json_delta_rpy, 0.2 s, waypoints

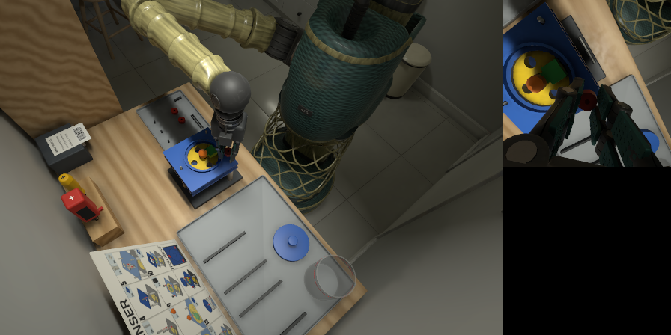R 580 -64 187, 0 0 -100, -44 90 0, 20. Camera 916 192 879, -42 -22 -88, -60 80 9

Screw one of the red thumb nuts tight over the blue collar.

{"arm": {"position": {"x": 3.0, "y": 11.8, "z": -7.3}, "rotation": {"roll": 0.0, "pitch": 0.1, "yaw": 2.5}, "grip": 0.11}}
